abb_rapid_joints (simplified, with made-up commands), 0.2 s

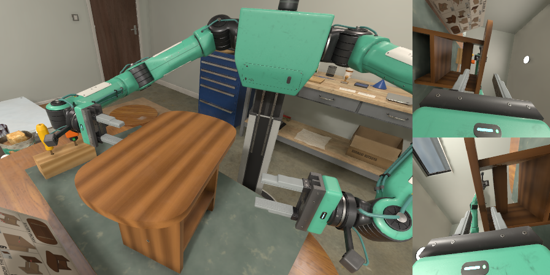R joints 51 44 -44 59 -31 84 -1, 690 -297 474, 2 100 0, 0 0 -100, 46. L joints 85 35 -115 70 28 54 -34, 720 83 464, 11 -99 0, 0 0 100, 56. Torso joints 811. Base. Camera 1054 76 772, -80 -29 -53, -38 92 6
T_ROB_R: MoveAbsJ [50.9,43.9,-44.5,59.4,-31.0,84.1,-1.3], v10, fine, tool0;
T_ROB_R: g_MoveTo 45.9;
T_ROB_L: MoveAbsJ [85.0,34.6,-114.6,69.6,27.6,54.2,-34.2], v10, fine, tool0;
T_ROB_L: g_MoveTo 56.0;
Set_torso [811.4];
Set_base [0.0,0.0,0.0];

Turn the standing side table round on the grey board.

T_ROB_R: MoveAbsJ [50.8,43.8,-44.5,59.9,-31.1,83.6,-1.2], v20, fine, tool0;
